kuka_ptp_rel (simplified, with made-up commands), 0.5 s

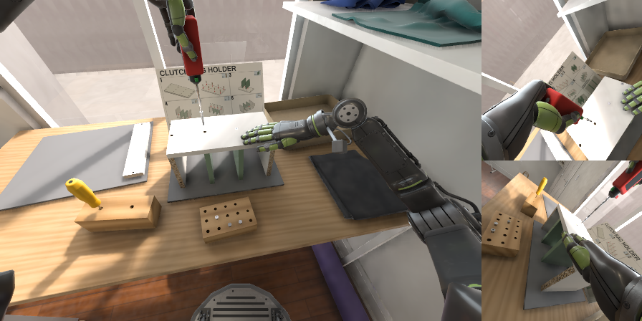R joints 52 39 -38 101 90 -74 -32, 481 -102 136, 7 23 -97, 22 95 24, 30, tips 55 104 74, 27 144 97, 4 154 101, -18 145 97, -40 123 85. L joints 120 30 -83 77 89 -85 36, 557 121 398, 1 -2 -100, -97 23 -2, 28, tips 38 -26 122, 17 -73 126, 3 -65 124, -12 -60 120, -28 -64 109. Torso joints 357. Base. Head 0 47. Camera 98 0 526, 68 0 -73, 0 -100 0

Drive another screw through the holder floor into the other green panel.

R: GRIP(15.1)
R: SET_index({index_x -0.8, index_y -0.9, index_z -0.6})
L: PTP_REL {A1 -1.31, A2 1.69, A3 -0.17, A4 4.66, A5 -1.03, A6 0.96, A7 2.89}
L: GRIP(13.4)
